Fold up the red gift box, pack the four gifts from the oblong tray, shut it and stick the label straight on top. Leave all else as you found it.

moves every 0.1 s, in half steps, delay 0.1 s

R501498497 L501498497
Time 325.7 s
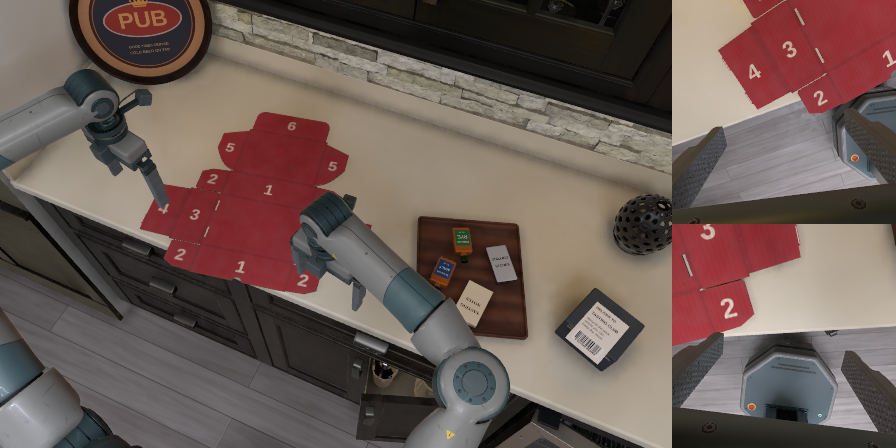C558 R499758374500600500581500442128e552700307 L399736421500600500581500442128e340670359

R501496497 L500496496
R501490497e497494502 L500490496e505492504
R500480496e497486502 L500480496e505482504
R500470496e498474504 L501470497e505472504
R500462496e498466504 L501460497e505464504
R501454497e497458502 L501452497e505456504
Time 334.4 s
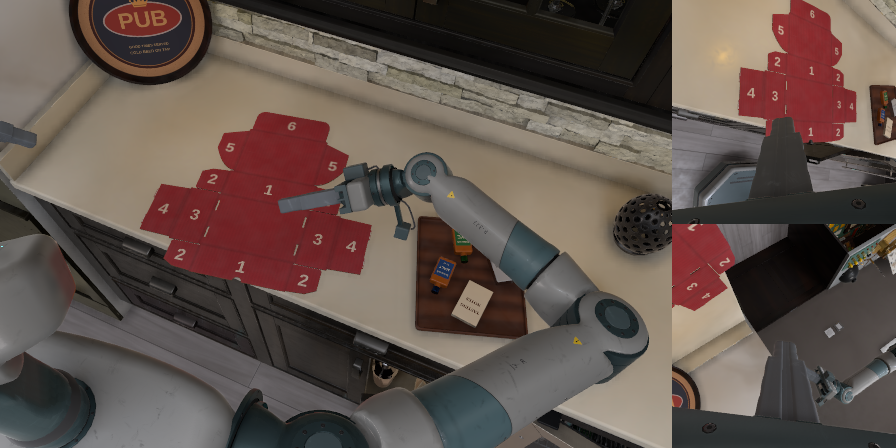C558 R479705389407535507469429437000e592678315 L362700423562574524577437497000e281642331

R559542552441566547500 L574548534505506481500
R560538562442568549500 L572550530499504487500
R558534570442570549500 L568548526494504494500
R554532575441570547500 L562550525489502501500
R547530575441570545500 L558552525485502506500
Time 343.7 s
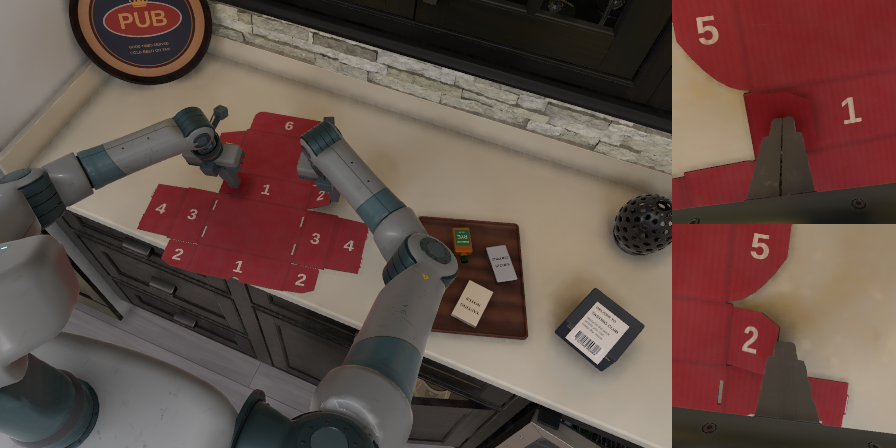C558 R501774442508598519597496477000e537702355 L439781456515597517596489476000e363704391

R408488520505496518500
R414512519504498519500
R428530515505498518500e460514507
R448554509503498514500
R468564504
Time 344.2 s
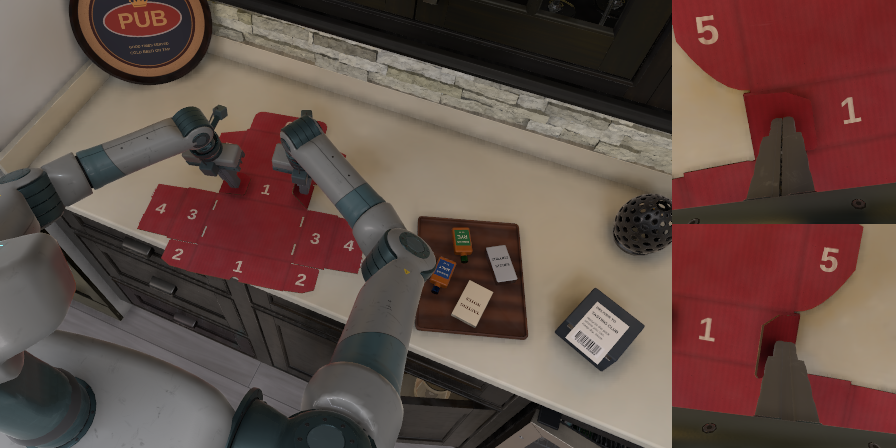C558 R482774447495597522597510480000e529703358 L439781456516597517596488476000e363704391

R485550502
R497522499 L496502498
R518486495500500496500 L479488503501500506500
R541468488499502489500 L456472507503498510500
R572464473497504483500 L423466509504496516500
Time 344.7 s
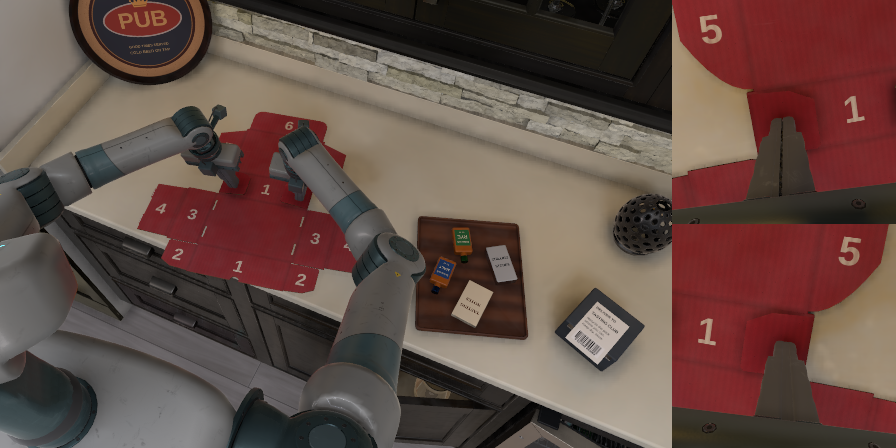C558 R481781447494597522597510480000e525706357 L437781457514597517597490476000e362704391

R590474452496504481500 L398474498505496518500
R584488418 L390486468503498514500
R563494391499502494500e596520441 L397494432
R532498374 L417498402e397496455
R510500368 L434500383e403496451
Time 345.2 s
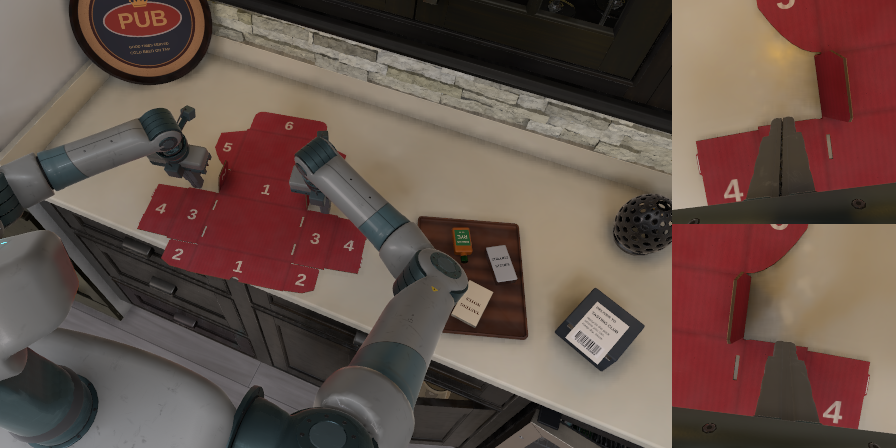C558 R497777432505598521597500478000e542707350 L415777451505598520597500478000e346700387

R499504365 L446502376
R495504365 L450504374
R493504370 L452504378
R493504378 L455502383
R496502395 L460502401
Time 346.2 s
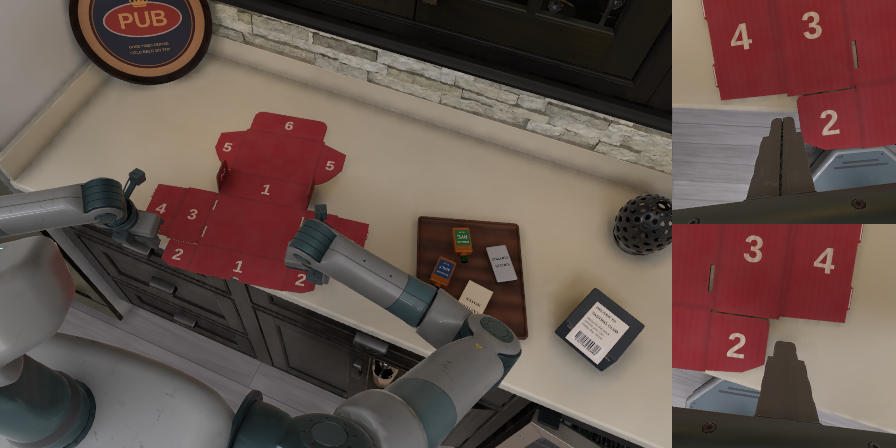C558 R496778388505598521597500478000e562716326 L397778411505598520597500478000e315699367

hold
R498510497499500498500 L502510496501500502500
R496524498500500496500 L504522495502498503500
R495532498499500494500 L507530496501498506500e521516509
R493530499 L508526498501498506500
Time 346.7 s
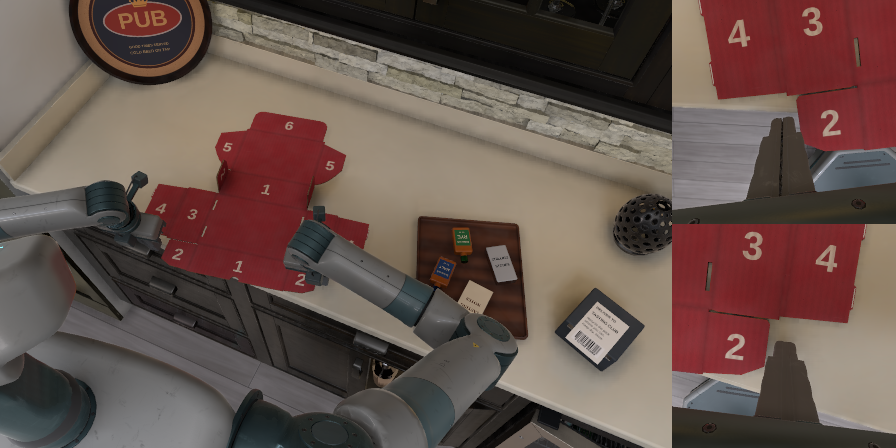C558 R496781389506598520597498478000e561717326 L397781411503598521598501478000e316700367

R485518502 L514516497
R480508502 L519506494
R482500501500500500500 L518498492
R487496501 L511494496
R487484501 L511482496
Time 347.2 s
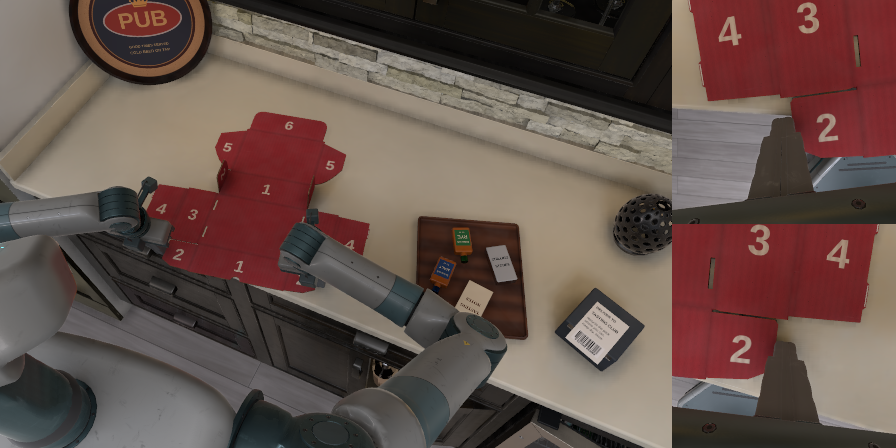C558 R494783389509598519597495477000e558719327 L399784410500598521598504479000e320702369

R485470502 L513468495
R480454502 L521454493
R478452501 L525454491
R496486498 L504486495
R517524493 L482524501
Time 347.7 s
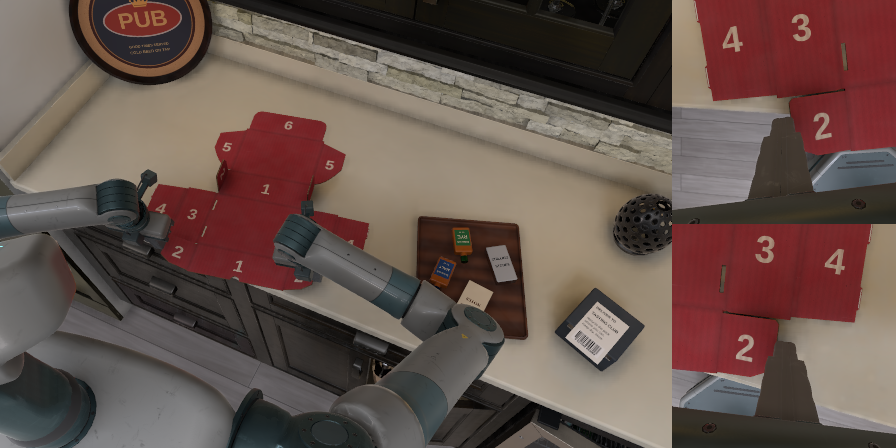C558 R492776389510598519597495477000e557717330 L401776410500598521598505479000e320701370

R518542492 L482540501
R505530497 L496532498
R488508500 L507516496
R479488503 L505506497
R472468504
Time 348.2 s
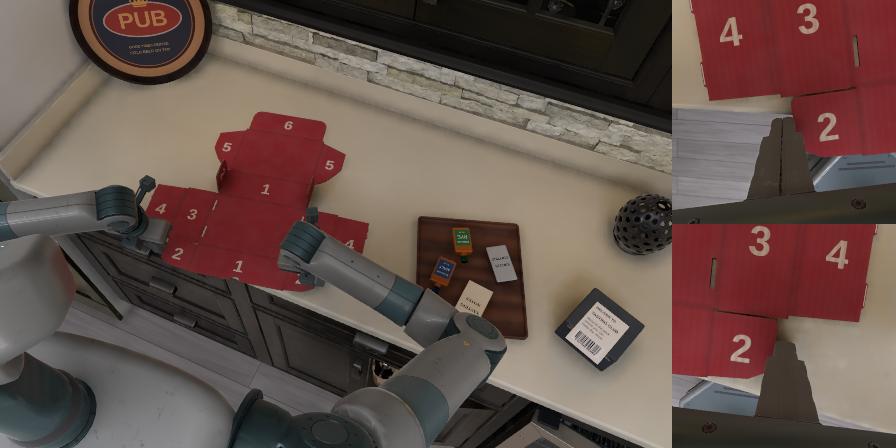C558 R494782389509598519597496477000e558719327 L399783411501598521598504479000e319702368

R463450507e480486534
R449444511502498508500e479486535
R433448512504498511500e473492534
R419466516504496516500
R409490517505496518500
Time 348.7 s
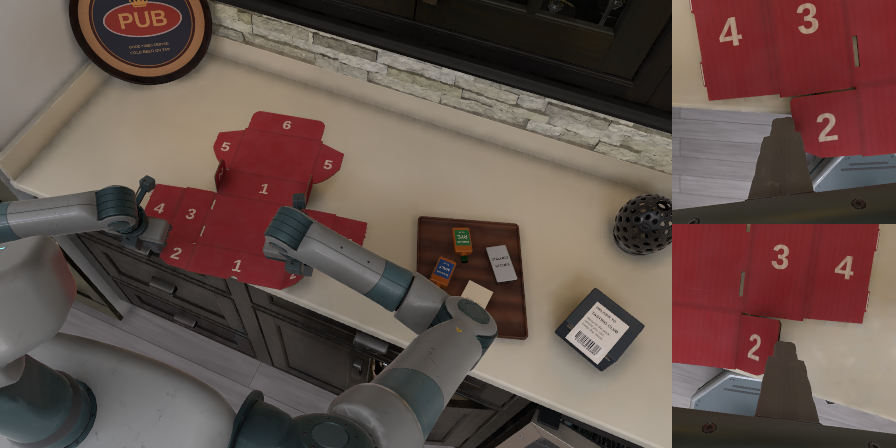C558 R486771391506598520597498478000e554717333 L398783411500598521598505479000e319702368

R416514518504498519500
R428528515505498518500
R449552508503498514500
R468564504 L504494495
R486550499 L510490494
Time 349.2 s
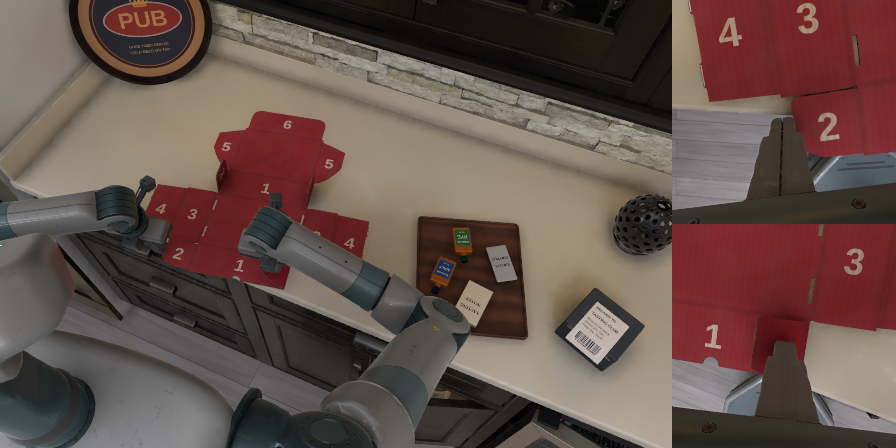C558 R468778395494597522597511480000e545722335 L399783410501598521598503479000e319702368

R496524500 L519482494
L528466493
L539452492
L557446491499504494500e522492527
L570450490498504488500
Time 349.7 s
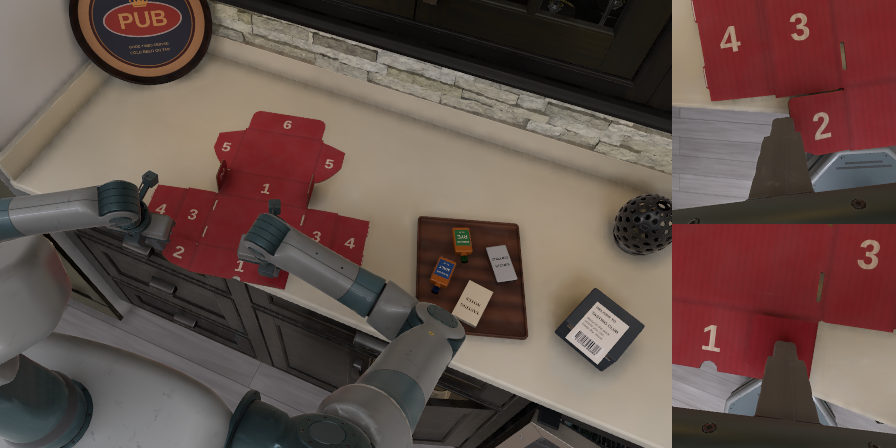C558 R467782395494597522597511480000e543724334 L402776410500598521598505480000e321702371

L587468487497506483500
L596490487496506481500
L587514492495504482500
L574528493495504482500
L554550495497502486500
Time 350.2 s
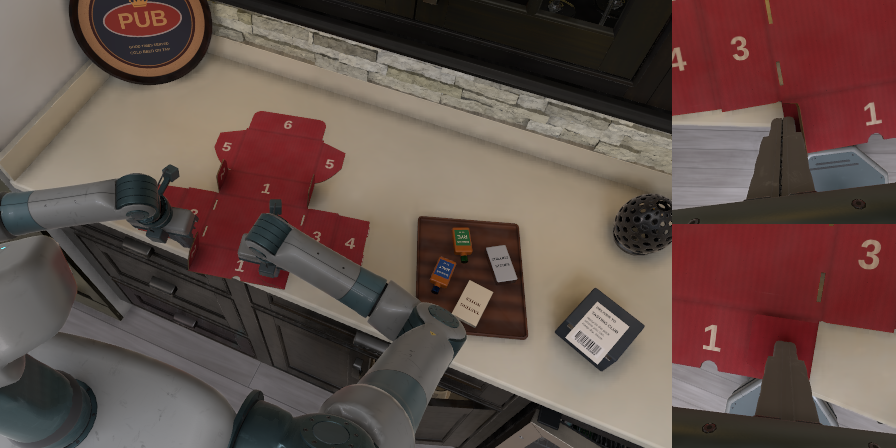C558 R467782395493597522597512480000e543724334 L420772408511598518597493476000e329704375

L535562496
L517550497
R503500498502500499500 L505520497
R519480494501500493500 L492474491
R541460488498500488500e524474514 L481438483e474468508
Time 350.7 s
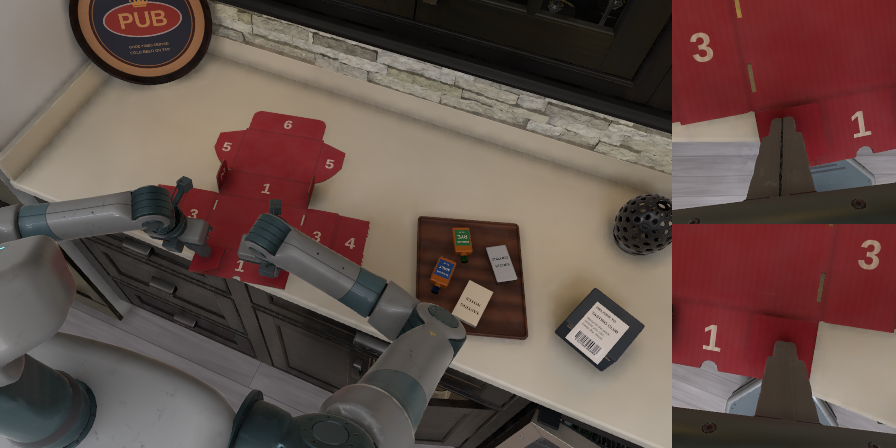C558 R467782395493597522597511480000e543724334 L426781407516597517596488476000e334711373

R567452476497496483500e540464510 L468404488e464448513
R579464465496486481500e551464501 L466394501500496500540e466442517
R560482452493458483500e552464498 L493416525492478498540
R529492449490430487500e546460504 L529454543485456494540
R504498447488412491500 L554484559478438494540
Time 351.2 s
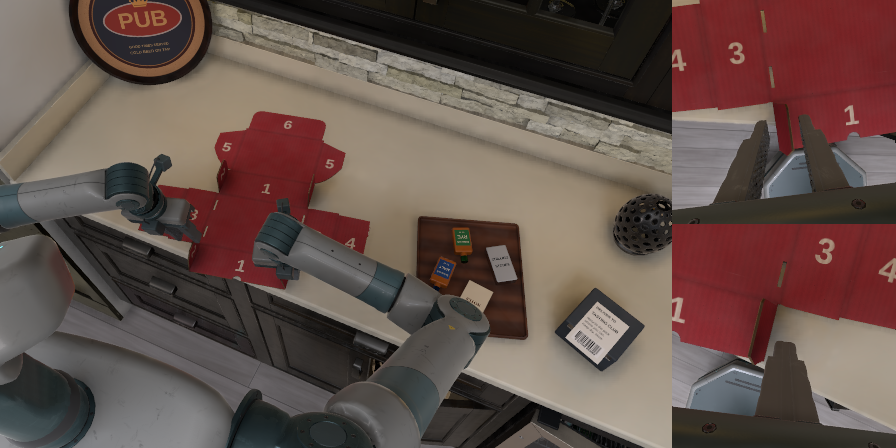C558 R480775388502598519600499496000e552718334 L422763408516597516598486484042e328701376

R496500447486406492500 L563498568478430494540
R495500446486406492500 L566502568478428494517
R489498449487406493500 L567504566478428494500
R480498461487406493500 L567510561478428494500
R469500478487404493500 L567522554478428494500
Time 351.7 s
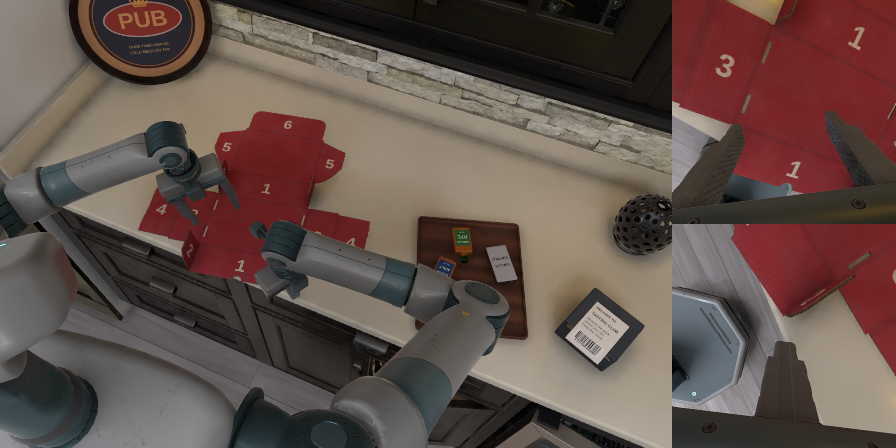C558 R479775377498600509576495565000e558709337 L436763424515599506590484540088e347706384

R462502501487406493500 L570534550480428493500
R458502515489412493500 L570542547480428493500
R468500513493440495500 L570546547479428491500e593518507
R484498504496470498500 L569546544480430493500
L565542541483434494500
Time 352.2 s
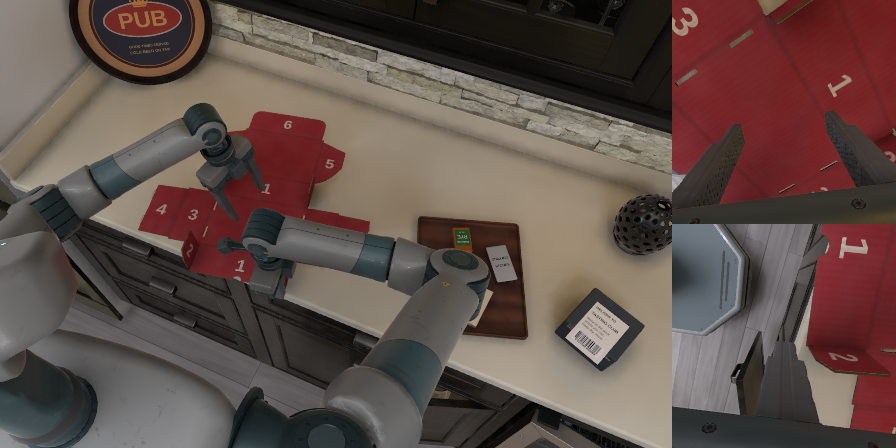C558 R471775378500600500523500597000e551702348 L452772436519598497553493585088e369712387

R501498497 L559536535485442494500
L538522522491460496500
L516510512
hold
hold
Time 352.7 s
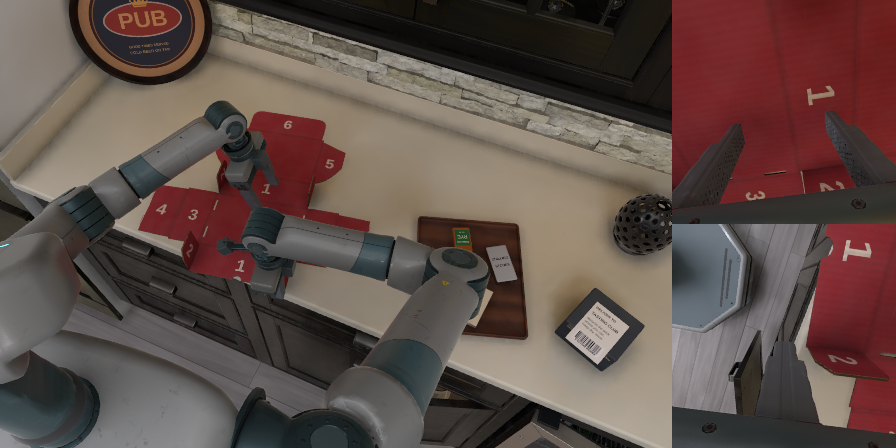C558 R471775378500600500522500598000e550702349 L461778442523597494522501598088e383713387

hold
L501498497
hold
hold
hold
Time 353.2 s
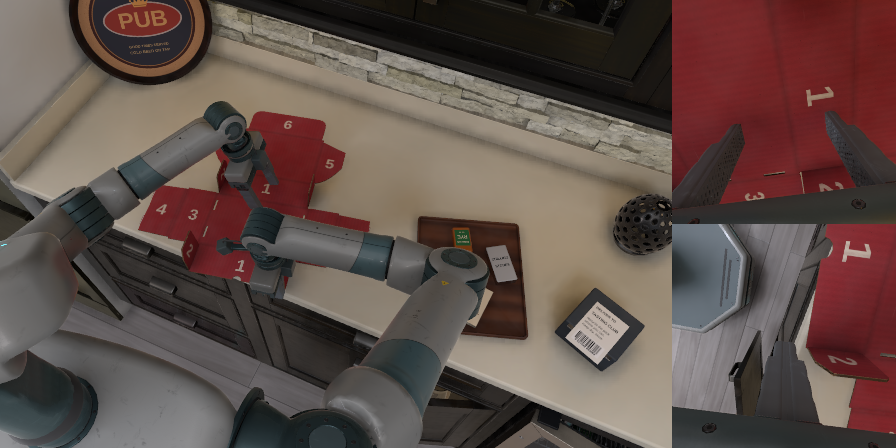C558 R471775378500600500522500598000e550702349 L461778442523597495522500598088e383713387

hold
R503498501500498500500 L499498498
R507496505500496500500 L499502498
R510496513 L500514500500498500500
R508498518 L500526500
R506498519 L500532500500498500500
R504496519 L498530501500498500500
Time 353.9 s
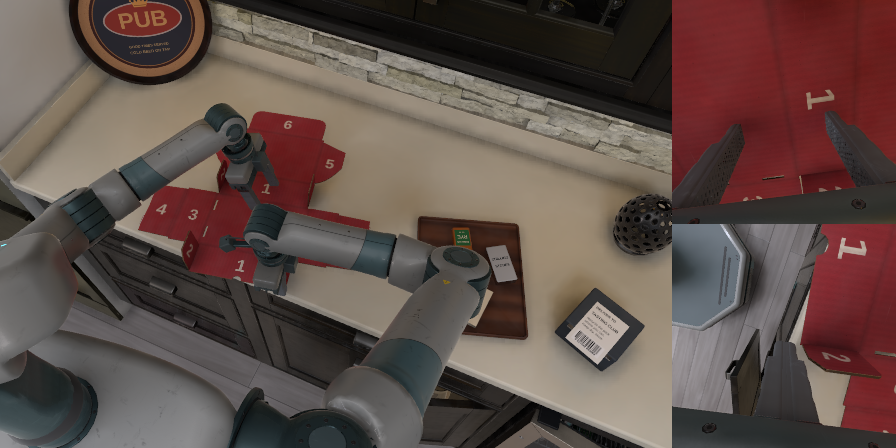C558 R473775380500600500520500598000e551701349 L461780442523597495521500598088e384714387

R504482523 L498518501
R505470529
R507460537
R510458547e498464522 L499514498
R513462559
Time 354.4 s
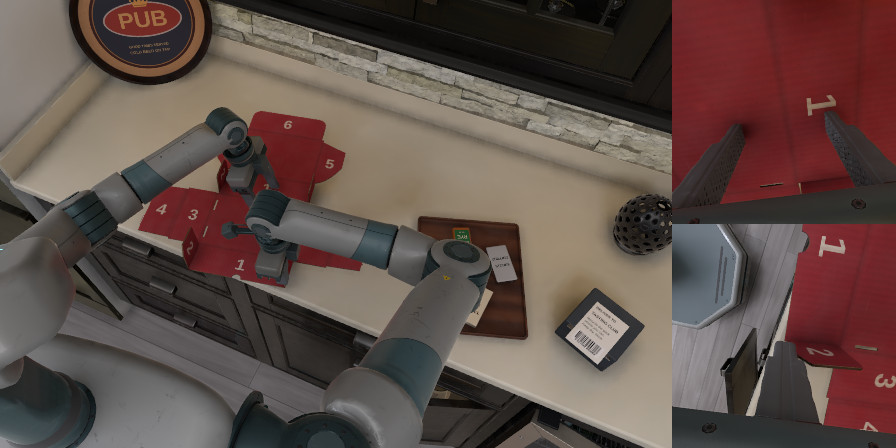C558 R474771385500600499520501598000e550697351 L461783443524597495521500598087e385714386

R513468568
R515480574
R517494575
R516508574
R514518566
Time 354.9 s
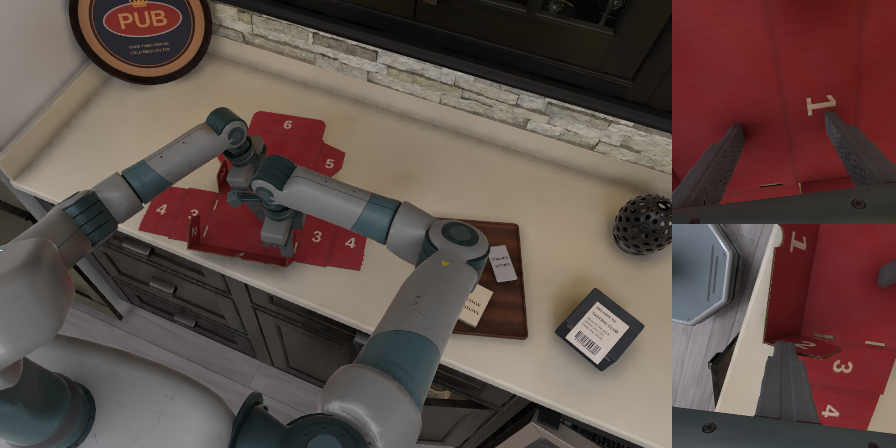C558 R477764399500600499520501598000e548690356 L461783443524597495521500598087e385714386

R510522542
R504514516
R498490485
R488466463501500502540
R461456455501500506540
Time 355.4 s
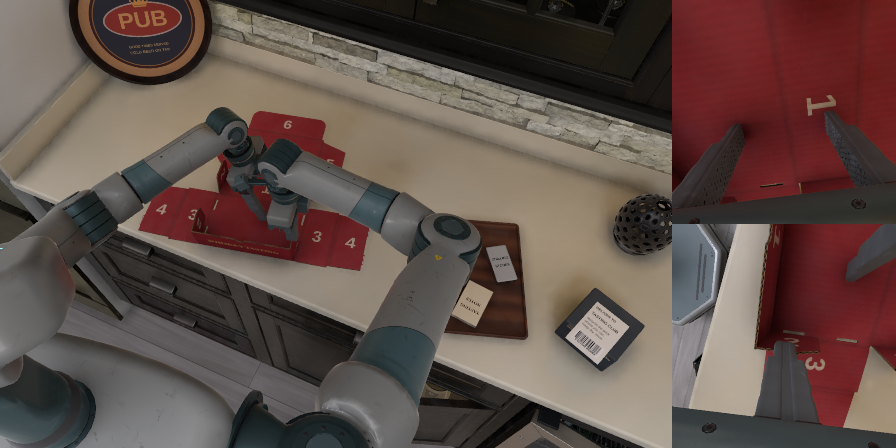C558 R478765407500600500520500598000e546690357 L461783443524597495521500598087e385714386

R430464461502500512540
R400486474503500521526
R385506487505500525500e458530508
R377520494504500528500
R379530497506500527500
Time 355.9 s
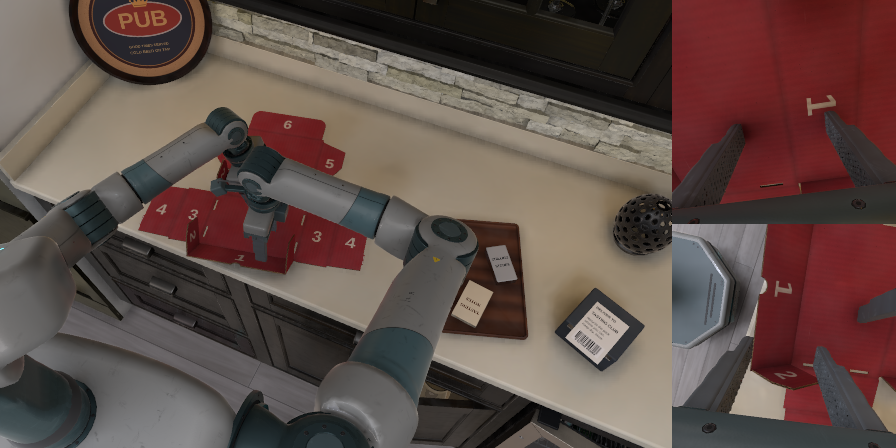C558 R462759400489599502520500598066e543692358 L461783443524597495521500598087e385714386

R399554500505500520500
R425578501
R451586503
R468574504
R486544515
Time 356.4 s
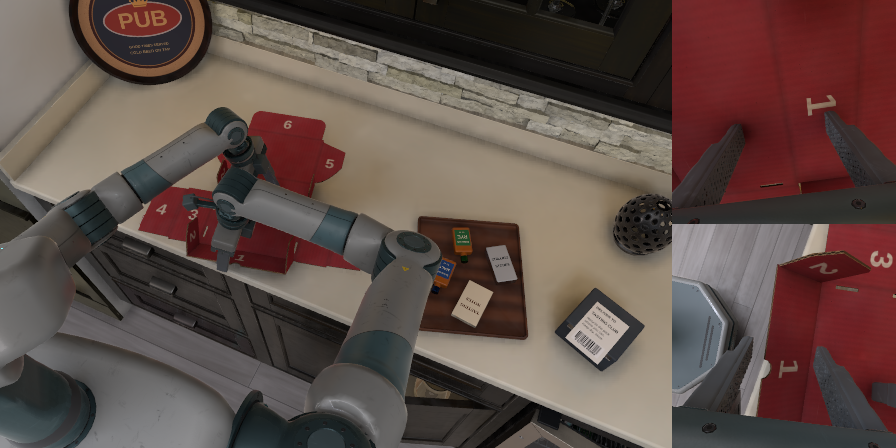C558 R441773400477597504520500598066e531703357 L461783443524597495521500598087e385714386

R500516525
R507492533
R509480532
R508476530
R508480530500500500460
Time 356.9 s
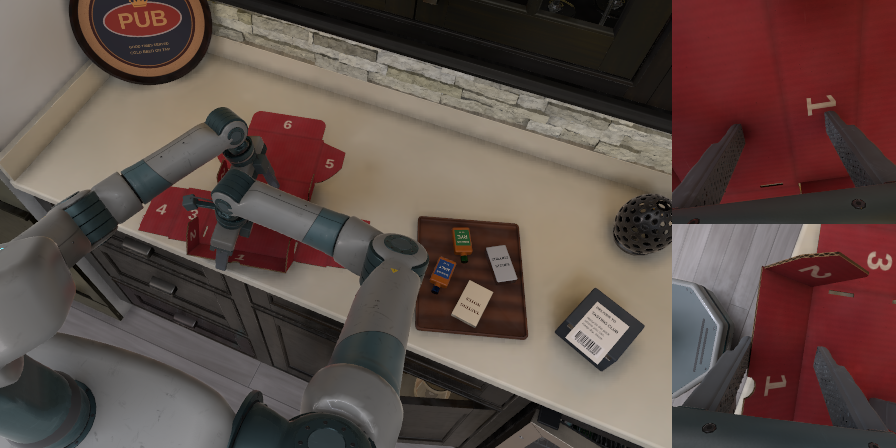C558 R439777405476597504520500598067e527704358 L461783443524597495521500598087e385714386

R507486524500500500460
R505492518502502499460
R506506515502502499463
R502504508 L497510499
R502508503 L494486501499498503500
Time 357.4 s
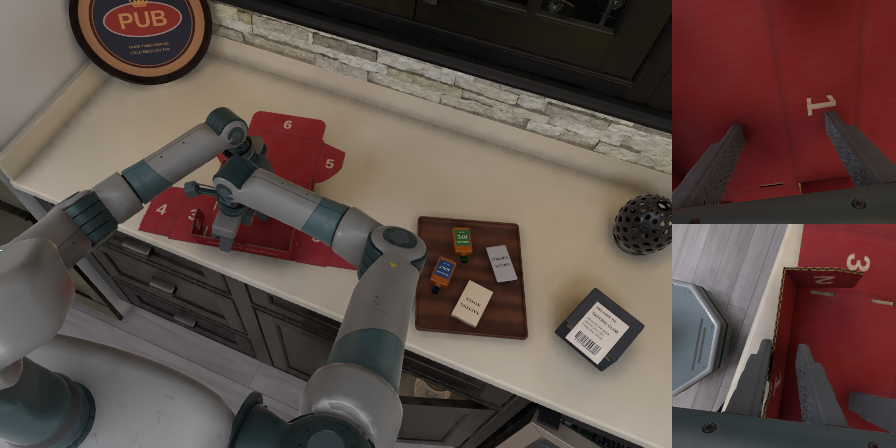C558 R440773409476597504520501598013e526702359 L461783443524597495521500598087e385714386

R501516497 L485464506501498506500
L461454524502500508500
L437462543503500510500
L419480555501500511500e480462525
L416492559500500509500e482462524
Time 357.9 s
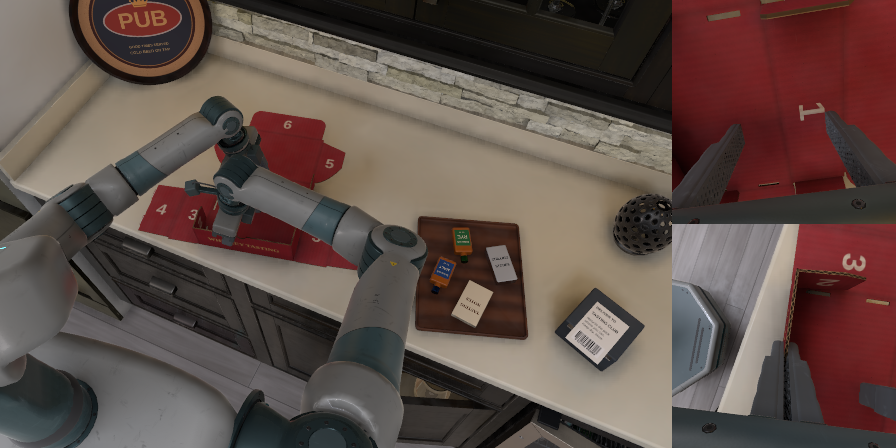C558 R440773410476597505520500598002e526702360 L455777447519598496520500598088e382711389

L425496554502500508500
L439498542501500506500
L463498523
L483498510
hold
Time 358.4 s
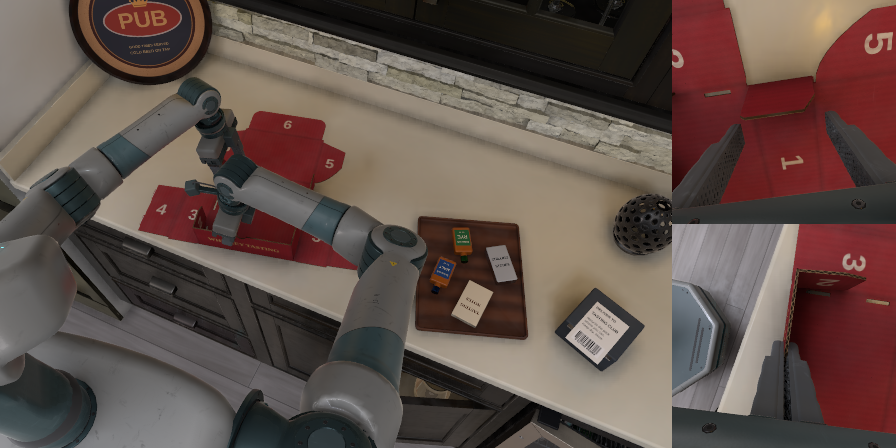C558 R440773410476597505520500598002e526702360 L440776458514599497520500598088e378705392

hold
hold
L483504503
L464510506
L449514508
L447514504
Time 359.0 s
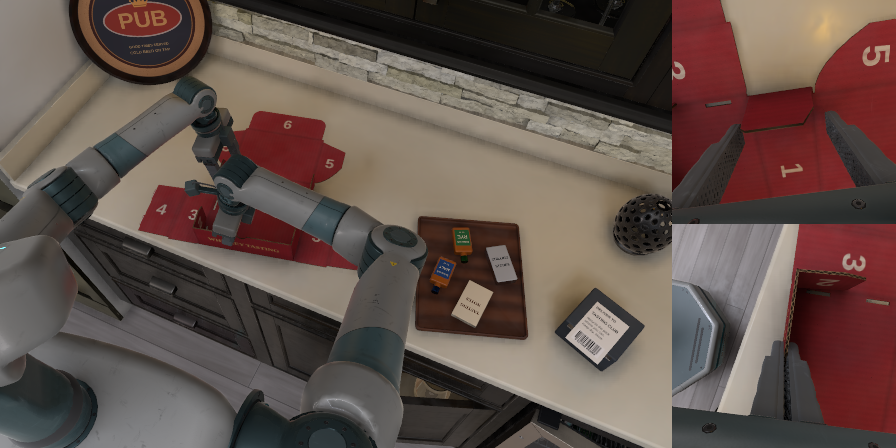C558 R440773410476597505520500598002e526702360 L437776459514599497520500598088e376705392

L460508495
L478500482
L493482476
L495468475
L495456471
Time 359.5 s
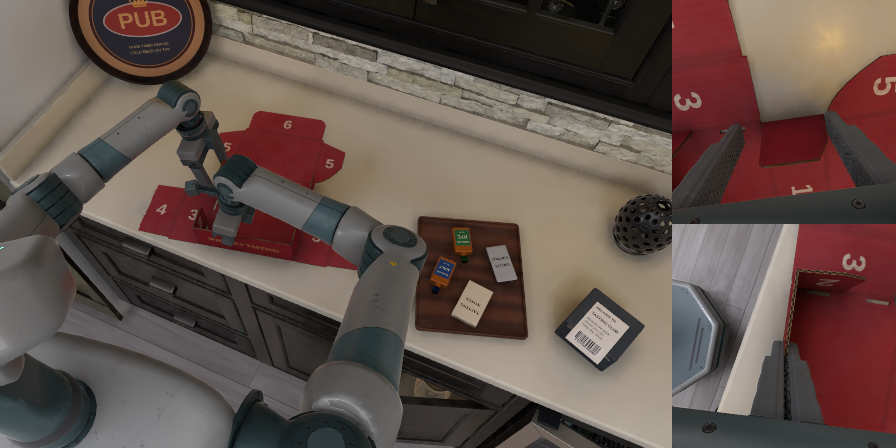C558 R440773410476597505520500598002e526702359 L429777457514599497520500598089e369707390

L491454459
L490456446e459498493
L489462435
L485474426
L483486422
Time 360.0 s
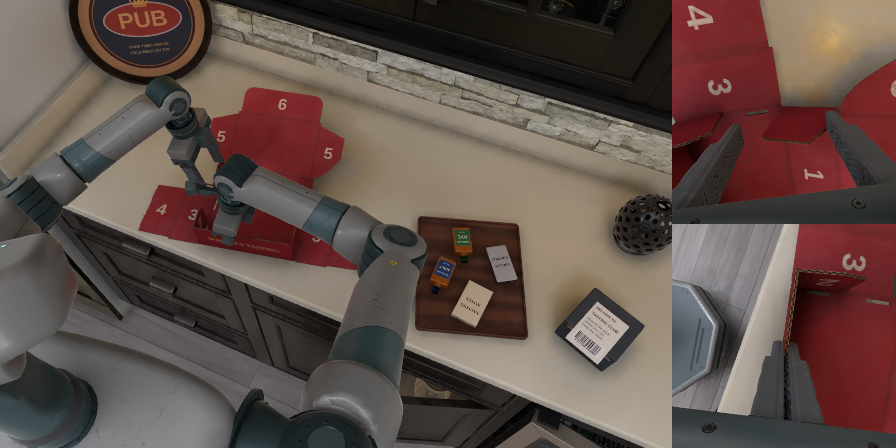C558 R440773411476597505520500598002e526702360 L428767450514599500520498598089e359707388

L486498427
L490502437
L491510452
L494514464498500501492
L498514480
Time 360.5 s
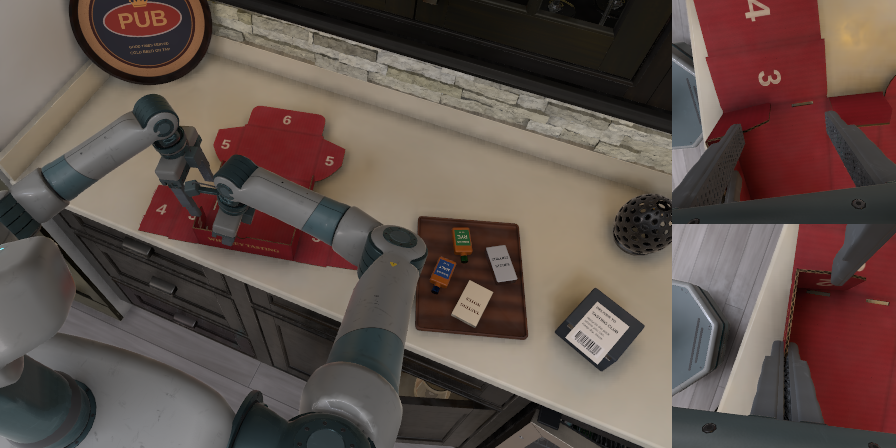C558 R440773410476597505520500598002e526702359 L425766435514599498520499598088e350711382

L499518487
R500510496 L500520488
R501504497498500501524
hold
hold
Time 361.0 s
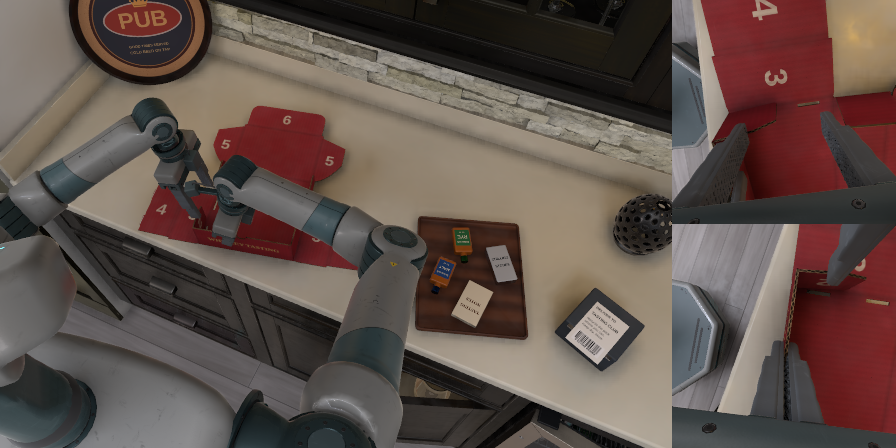C558 R440774410477597505520500598014e526702359 L424766433514599497520500598079e350711382

R500496496500500500500
R503490494
R513468495
R527442494500504500500e530468508
R547426494493526499500 L500520491
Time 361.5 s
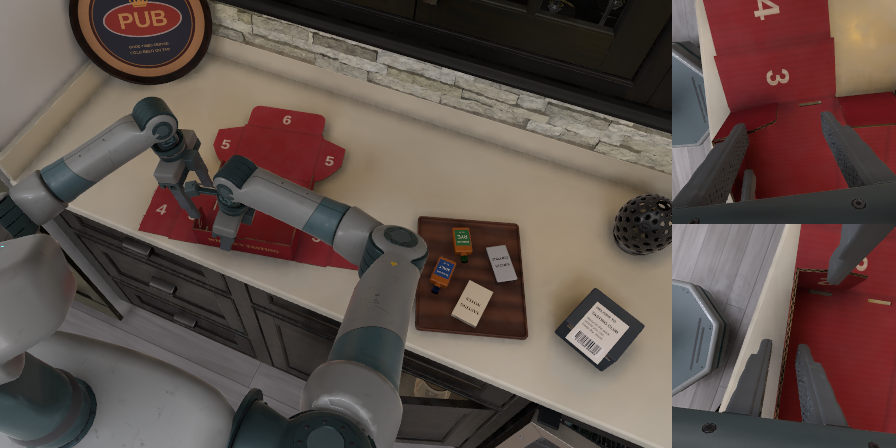C558 R441772410476597505520500598026e527702359 L424766433514599496520501598079e350711382

R567426492487554498500
R585440491483578498500
R595458492481592499540
R600480494483598498540
R601496496486602499533
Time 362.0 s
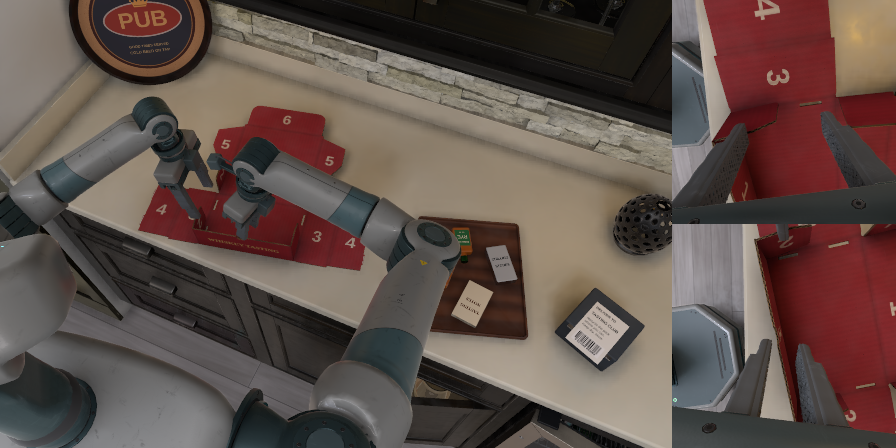C558 R456758409479598506559508580041e540696357 L424766433514599496520501598079e350711382

R600504498488604500500
R603506499490606499500e553516459
R603506499490606499500e548514459
R605506498488604500500e543512462
R603506499488604500500
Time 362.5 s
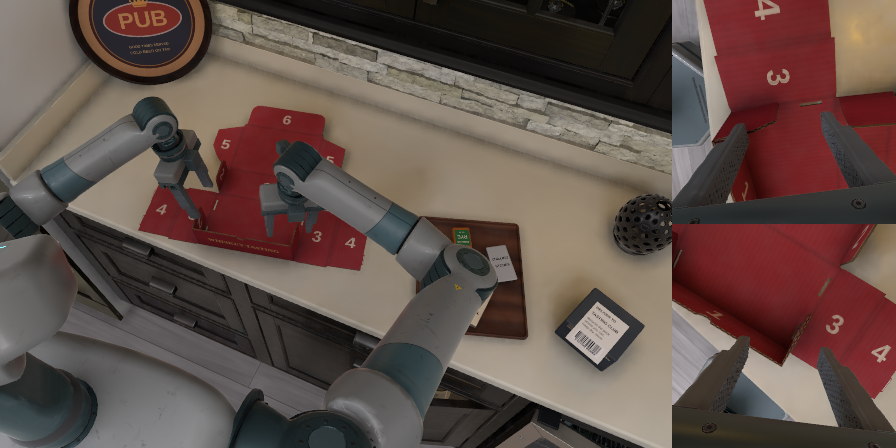C558 R479758409487599511599512510074e553700348 L424766433513599496520501598079e350711382

R603508499488604500500
R599514501489606497500
R598524502489606497500
R590540504489604497500
R586552506490604499500e499528478
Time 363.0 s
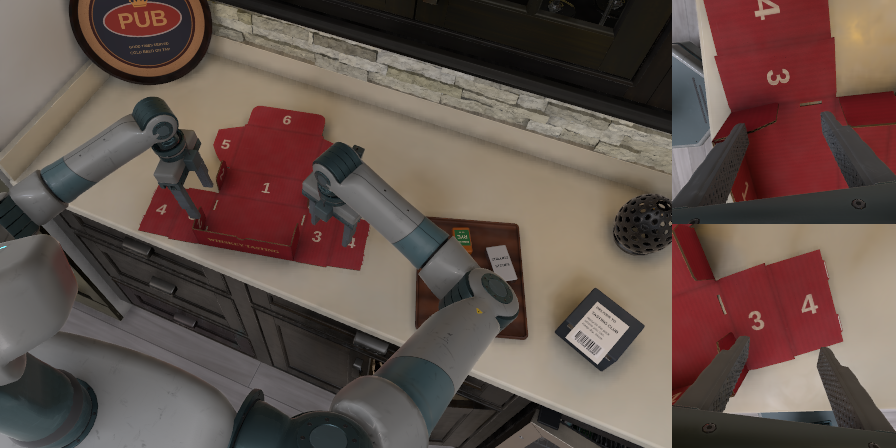C558 R502761409496600509574509433074e560704339 L424766433513599496520501598079e350711382

R581560509490604499500e493528483
R579560510490604499500e489526488
R571556508492594498500e486524492
R560548505494578497500
R539530503496550498500
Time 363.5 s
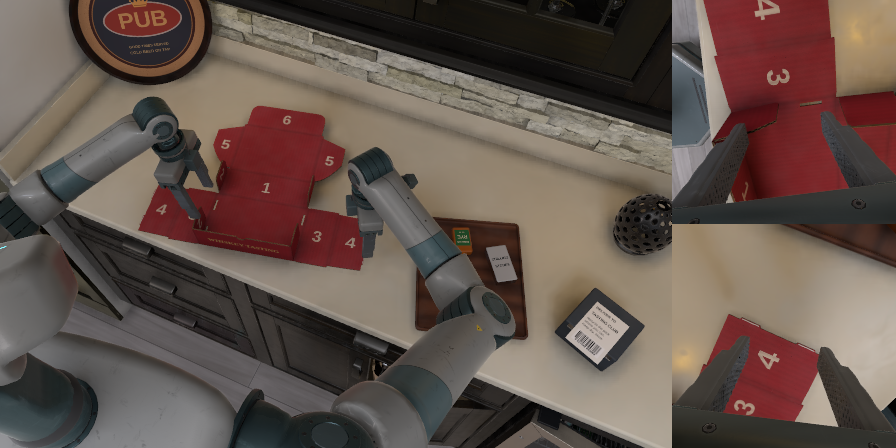C558 R521774411501600501502501400074e559711335 L424766433513599496520501598079e350711382

hold
hold
hold
hold
hold
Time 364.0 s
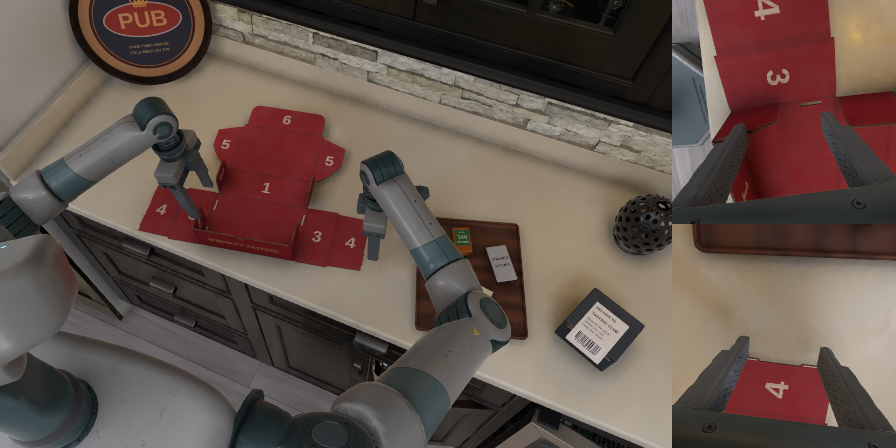C558 R526778412502600499480499402074e558712334 L424766433513599496520501598079e350711382

hold
R497498499
hold
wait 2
R477480497503468501460
R452460493507436501460
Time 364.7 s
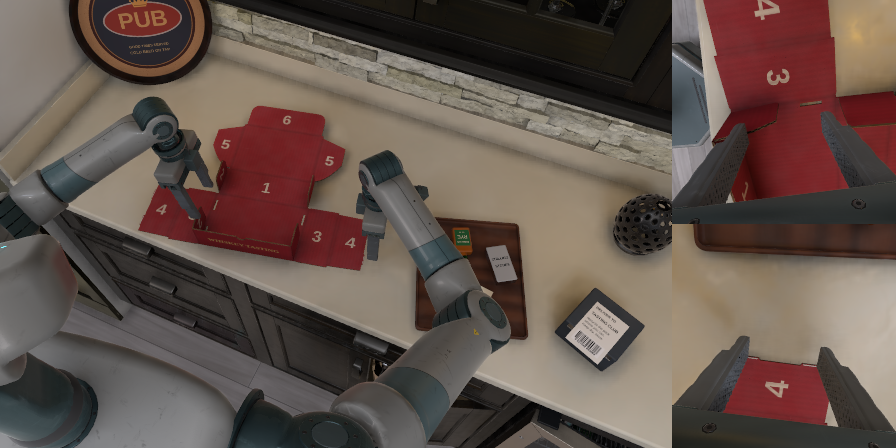C558 R526778412502600499480500402074e558712334 L424766433513599496520501598079e350711382

R432444490510410501460
R425440489510400501500e512468516
R421438490510396501500e509462525
R419440491510394501500
R414450491510394501500
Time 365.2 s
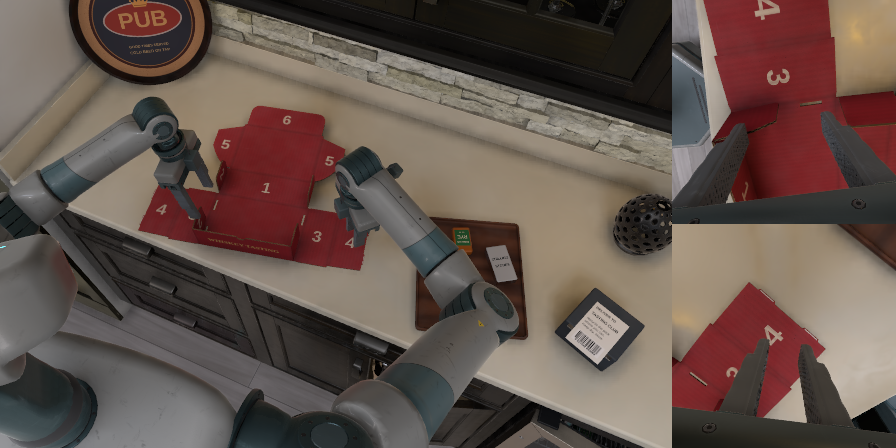C558 R512767410500600507544506410032e561707336 L424766433513599496520501598079e350711382

R410464491510394501500
R405478494510394501500
R401486496510394501500
R400490497510394501500
R399490495510394501500
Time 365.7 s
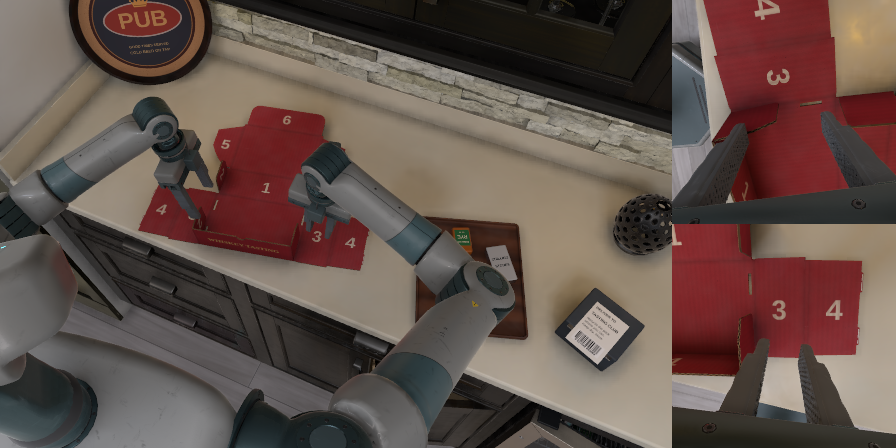C558 R491759409491599511596512474032e558702343 L424766433513599496520501598079e350711382

R399492495510394501500e457476545
R401492496510394501500
R404492497510394501500
R404494497513394502500
R398506498514396501500
